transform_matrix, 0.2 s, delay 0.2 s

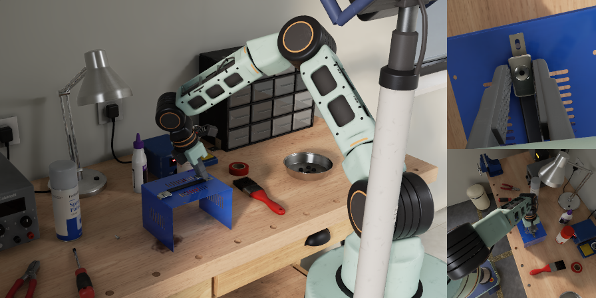R 605 -79 142, -8 -42 -90, -98 19 0, 19. Camera -419 971 884, 61 -68 -41, -74 -68 2
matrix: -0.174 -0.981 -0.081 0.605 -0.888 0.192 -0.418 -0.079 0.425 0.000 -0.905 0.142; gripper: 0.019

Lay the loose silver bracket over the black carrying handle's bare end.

matrix: -0.165 -0.983 -0.078 0.601 -0.890 0.183 -0.418 -0.101 0.426 0.000 -0.905 0.137; gripper: 0.016
